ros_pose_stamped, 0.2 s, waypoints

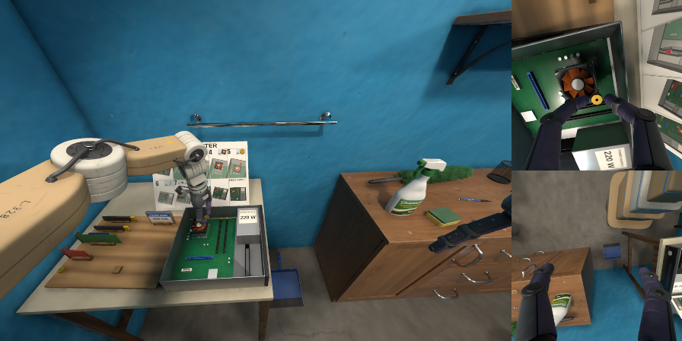R 300 -365 1109, 0 0 -100, 0 100 0, 126, tips 0 -74 146, 0 74 147. L 499 245 859, 0 0 -100, 100 -1 0, 22, tips 0 19 146, 0 -19 147. Base. Camera 107 9 1396, 79 9 -61, 11 -99 0
right_pose: {position: {x: 0.2995, y: -0.3647, z: 1.1087}, orientation: {x: 0.000, y: -1.000, z: 0.000, w: 0.001}}
right_gripper: {position: 0.1261}
right_thumb: {thumb_x: 0.0000, thumb_y: -0.0744, thumb_z: 0.1461}
right_index: {index_x: 0.0000, index_y: 0.0737, index_z: 0.1467}
left_pose: {position: {x: 0.4994, y: 0.2451, z: 0.8589}, orientation: {x: 0.710, y: 0.704, z: 0.000, w: 0.001}}
left_gripper: {position: 0.0221}
left_thumb: {thumb_x: 0.0000, thumb_y: 0.0193, thumb_z: 0.1463}
left_index: {index_x: 0.0000, index_y: -0.0194, index_z: 0.1466}
base: {forward: 0.0000, left: 0.0000, turn_left: 0.000}

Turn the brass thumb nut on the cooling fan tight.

right_pose: {position: {x: 0.2999, y: -0.3651, z: 1.1085}, orientation: {x: 0.000, y: -1.000, z: 0.001, w: 0.000}}
right_index: {index_x: 0.0000, index_y: 0.0736, index_z: 0.1468}
left_pose: {position: {x: 0.4991, y: 0.2447, z: 0.8583}, orientation: {x: 0.515, y: 0.857, z: 0.000, w: 0.001}}
left_gripper: {position: 0.0219}
left_thumb: {thumb_x: 0.0000, thumb_y: 0.0195, thumb_z: 0.1464}
left_index: {index_x: 0.0000, index_y: -0.0193, index_z: 0.1469}
